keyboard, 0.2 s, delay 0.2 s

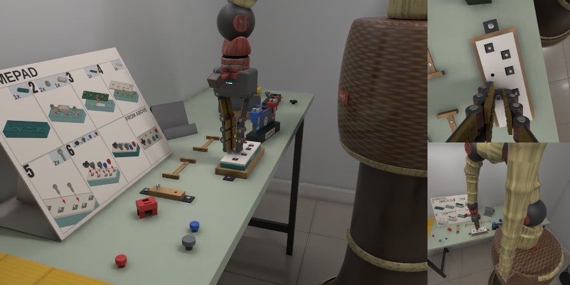R 50 327 872, 1 100 1, 84 0 -54, 13. Base. Camera 382, 0 35 94, 100 0 0

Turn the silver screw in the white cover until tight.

> a3 q24
